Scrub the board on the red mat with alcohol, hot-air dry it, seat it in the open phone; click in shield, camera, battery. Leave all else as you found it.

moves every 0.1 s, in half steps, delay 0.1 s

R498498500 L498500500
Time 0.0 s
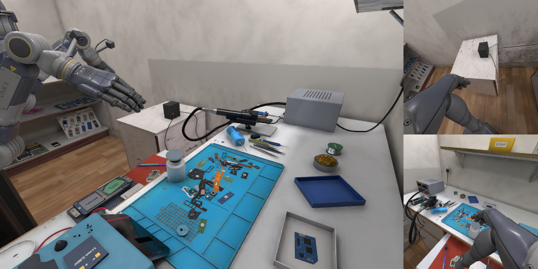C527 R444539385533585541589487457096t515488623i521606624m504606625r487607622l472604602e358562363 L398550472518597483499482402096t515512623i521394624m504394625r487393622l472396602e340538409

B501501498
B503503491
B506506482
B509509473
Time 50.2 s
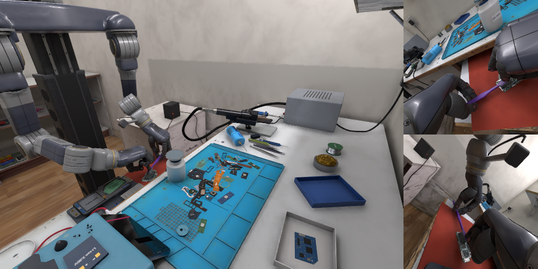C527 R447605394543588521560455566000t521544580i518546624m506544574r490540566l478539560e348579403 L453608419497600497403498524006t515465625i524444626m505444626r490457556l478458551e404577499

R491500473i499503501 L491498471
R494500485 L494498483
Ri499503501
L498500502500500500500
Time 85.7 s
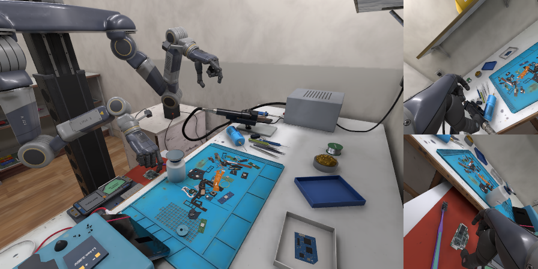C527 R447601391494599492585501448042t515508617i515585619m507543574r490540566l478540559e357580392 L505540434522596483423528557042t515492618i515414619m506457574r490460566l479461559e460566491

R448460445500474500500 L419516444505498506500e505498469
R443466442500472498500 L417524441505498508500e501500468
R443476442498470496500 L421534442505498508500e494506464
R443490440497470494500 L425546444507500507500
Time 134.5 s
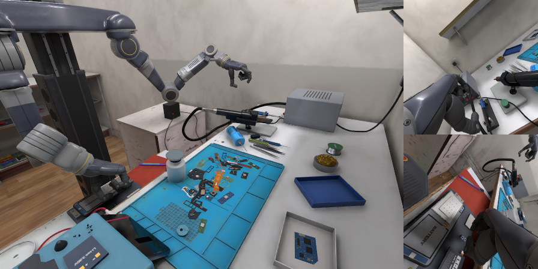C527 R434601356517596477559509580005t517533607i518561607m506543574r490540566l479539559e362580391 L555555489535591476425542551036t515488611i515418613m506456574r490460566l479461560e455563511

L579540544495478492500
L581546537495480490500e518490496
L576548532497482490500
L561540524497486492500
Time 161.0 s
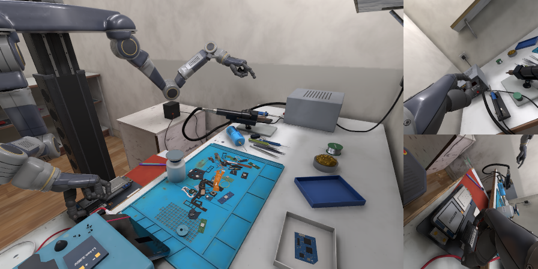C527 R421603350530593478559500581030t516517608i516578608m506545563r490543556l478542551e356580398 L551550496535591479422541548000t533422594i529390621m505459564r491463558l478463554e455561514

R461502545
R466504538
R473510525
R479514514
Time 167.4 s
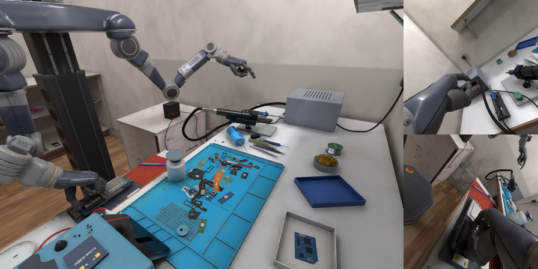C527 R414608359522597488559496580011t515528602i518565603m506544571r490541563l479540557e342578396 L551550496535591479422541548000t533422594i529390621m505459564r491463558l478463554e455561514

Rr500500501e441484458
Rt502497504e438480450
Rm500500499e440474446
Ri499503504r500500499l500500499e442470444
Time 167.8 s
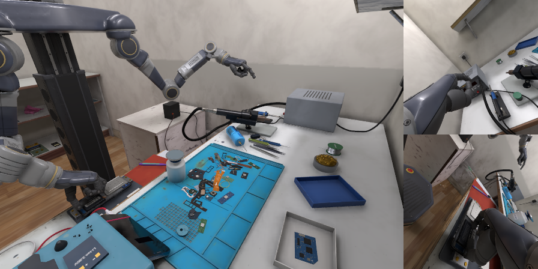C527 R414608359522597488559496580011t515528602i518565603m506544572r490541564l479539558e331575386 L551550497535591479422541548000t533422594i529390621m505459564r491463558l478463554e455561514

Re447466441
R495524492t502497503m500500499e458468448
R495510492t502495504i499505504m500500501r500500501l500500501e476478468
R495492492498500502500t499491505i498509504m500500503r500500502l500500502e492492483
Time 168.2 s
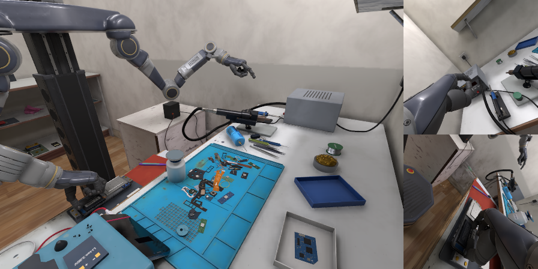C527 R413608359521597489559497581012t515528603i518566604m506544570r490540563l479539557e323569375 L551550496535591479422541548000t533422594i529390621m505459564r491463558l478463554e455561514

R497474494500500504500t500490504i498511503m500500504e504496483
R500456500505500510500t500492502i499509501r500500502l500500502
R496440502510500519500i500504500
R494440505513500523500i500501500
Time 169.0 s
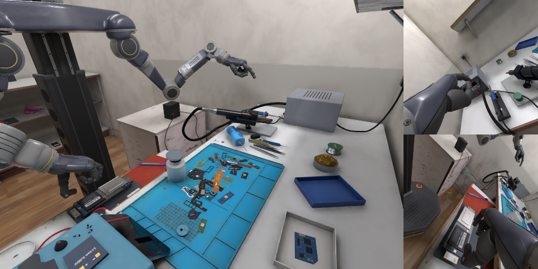C527 R412595359505600496560500580028t516517607i516577607m506544574r490540566l478539560e328566362 L551550496535591479422541548000t533422594i529390621m505459564r491463558l478463554e455561514

hold
R500502500
hold
R498502500
hold
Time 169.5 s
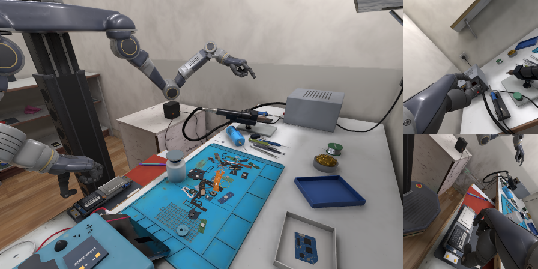C527 R412595359505600496560500580028t516517607i516577607m506544574r490540566l478539560e328566362 L551550496535591479422541548000t533422594i529390621m505459564r491463558l478463554e455561514

hold
R494490497500498500500t500499500i500501500
R487478491500496500500t499493508i499509512
R480468486500492500500t499489515i499510516
R478460482500490500500t501489514
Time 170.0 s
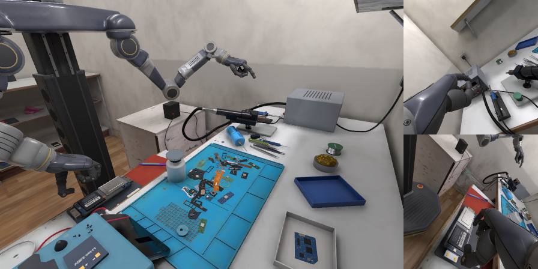C527 R410591357505600496557500582039t516511615i515585618m506544574r490540566l478539560e327564360 L551550496535591479422541548000t533422594i529390621m505459564r491463558l478463554e455561514

R476458481500492500500t500494509i500504506
R476458483500492500500t500498503e484470468
R478466486500494500500e480462464
R485474490500496500500e485472475
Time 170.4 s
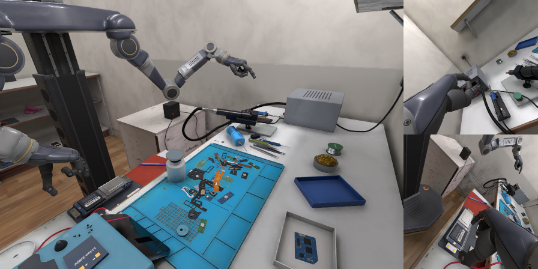C527 R405582354506600496552500586047t516505624i515589624m506544574r490540566l478539560e324557353 L551550496535591479422541548000t533422594i529390621m505459564r491463558l478463554e455561514

R491486493
R496496498500498500500
hold
hold
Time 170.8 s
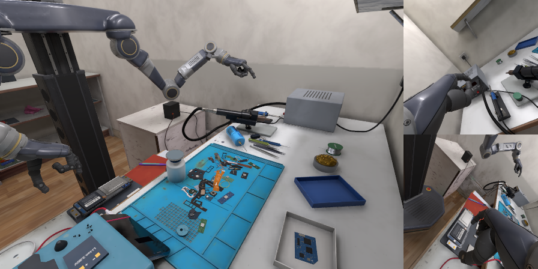C527 R404580353506600496551500586047t515505623i515589624m506544574r490540566l478539560e324556351 L551550496535591479422541548000t533422594i529390621m505459564r491463558l478463554e455561514

hold
hold
hold
hold
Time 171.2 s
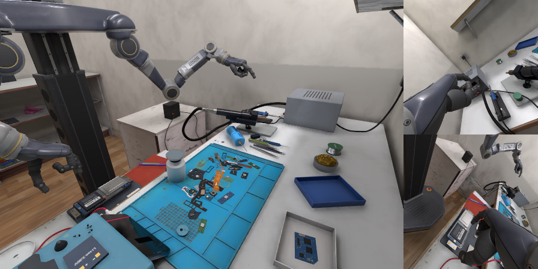C527 R404580353506600496551500586047t515505623i515589624m506544574r490540566l478539560e324556351 L551550496535591479422541548000t533422594i529390621m505459564r491463558l478463554e455561514

hold
hold
hold
hold
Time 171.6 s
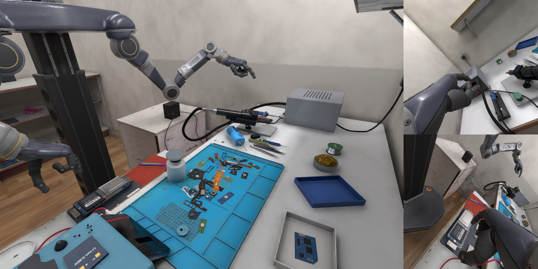C527 R404580353506600496551500586047t515505623i515589624m506544574r490540566l478539560e324556351 L551550496535591479422541548000t533422594i529390621m505459564r491463558l478463554e455561514

done
